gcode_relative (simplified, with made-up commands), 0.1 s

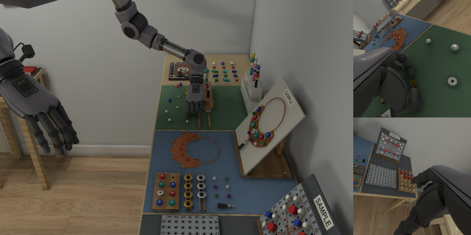R 430 -399 373, 0 0 -100, 100 0 0, 96, tips 15 -12 123, 26 105 124, 5 106 125, -16 106 122, -40 102 103. L 393 332 -1, 0 -4 -100, -35 94 -4, 13, tips 15 -27 109, 23 -66 110, 5 -43 74, -11 -40 66, -27 -38 59. Base. Camera 942 -742 777, -42 72 -55, 87 49 -1

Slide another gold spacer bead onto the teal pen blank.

T2 G91 G1 X0.0 Y0.0 Z0.0 A0.0 B0.0 C0.0 S11.9
T2 M100 (thumb) -0.3 -1.5 0.0
T2 M100 (index) 0.5 2.1 0.1
